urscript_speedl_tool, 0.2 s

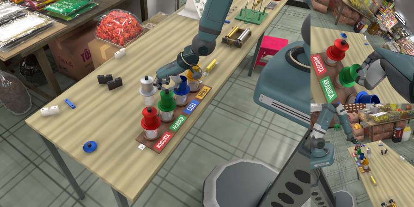R 15 618 673, -3 100 1, -98 -3 18, 3, tips 17 33 106, 18 57 107, 6 44 65. Base. Camera 775, -3 71 70, 100 5 0

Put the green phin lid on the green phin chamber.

speedl(in_tool([0.001, 0.002, 0.001, -0.02, 0.01, 0.02]), a=5)
rq_move(242)
set_thumb([0.005, -0.019, 0.007])
set_index([-0.001, 0.020, 0.005])
set_middle([0.000, 0.000, 0.000])
set_base([0.000, 0.000, 0.00])
